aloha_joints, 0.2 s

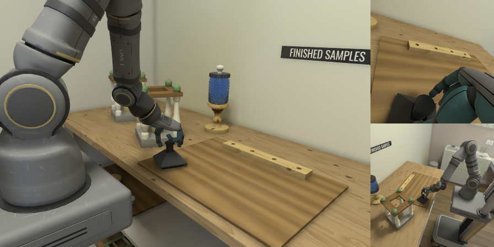R joints 17 25 45 138 71 -43 -14, 429 120 894, 21 26 -94, 77 -64 0, 28, tips 12 11 104, 13 67 105, 5 37 62. Torso joints 578. Base. Camera -38 -480 1199, 63 72 -30, 76 -65 2
[0.290, 0.444, 0.794, 2.403, 1.244, -0.745, -0.237, 0.35, 0.012, 0.011, 0.104, 0.013, 0.067, 0.105, 0.005, 0.037, 0.062, 0.578, 0.000, 0.000, 0.000]

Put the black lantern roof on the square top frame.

[0.276, 0.490, 0.781, 2.390, 1.205, -0.773, -0.211, 0.35, 0.012, 0.011, 0.104, 0.013, 0.067, 0.105, 0.005, 0.037, 0.062, 0.578, 0.000, 0.000, 0.000]
